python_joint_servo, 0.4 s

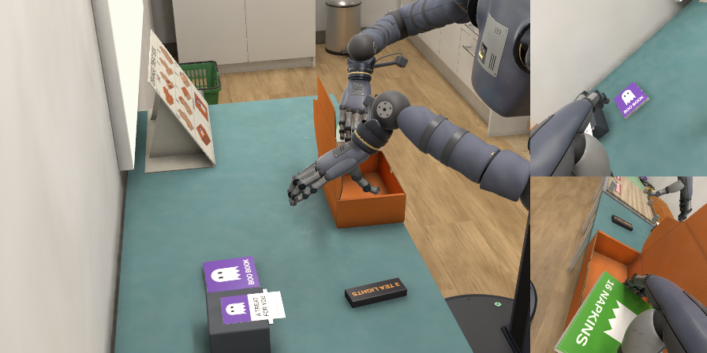R joints 41 55 -56 127 71 -62 -12, 386 -118 118, 0 0 -100, 30 95 0, 96, tips 15 -20 119, 21 115 119, 4 114 121, -12 114 118, -28 106 101. L joints 41 60 -38 118 48 -78 42, 528 291 187, 0 0 -100, -100 2 0, 96, tips 15 37 106, 21 -129 107, 4 -130 108, -13 -131 104, -30 -123 86. Torso joints 746. Base. Camera 738 1507 952, -5 -87 -50, -100 8 -4
right.servo_j([0.707, 0.959, -0.982, 2.222, 1.231, -1.080, -0.203])
right.gripper.move(0.096)
right.move_thumb(0.015, -0.020, 0.119)
right.move_index(0.021, 0.115, 0.119)
right.move_middle(0.004, 0.114, 0.121)
right.move_ring(-0.012, 0.114, 0.118)
right.move_little(-0.028, 0.106, 0.101)
left.servo_j([0.717, 1.047, -0.670, 2.052, 0.833, -1.369, 0.741])
left.gripper.move(0.096)
left.move_thumb(0.015, 0.037, 0.106)
left.move_index(0.021, -0.129, 0.107)
left.move_middle(0.004, -0.130, 0.108)
left.move_ring(-0.013, -0.131, 0.104)
left.move_little(-0.030, -0.123, 0.086)
torso.move(0.746)
base.move(0.000, 0.000, 0.000)

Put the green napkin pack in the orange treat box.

right.servo_j([0.822, 0.656, -1.079, 2.081, 1.235, -1.200, -0.293])
right.move_thumb(0.014, -0.012, 0.121)
right.move_index(0.021, 0.105, 0.123)
right.move_middle(0.004, 0.109, 0.122)
right.move_ring(-0.012, 0.112, 0.118)
left.servo_j([0.717, 1.047, -0.670, 2.051, 0.834, -1.368, 0.740])
left.move_index(0.021, -0.130, 0.107)
left.move_middle(0.004, -0.131, 0.108)
left.move_ring(-0.012, -0.131, 0.105)
left.move_little(-0.030, -0.125, 0.084)
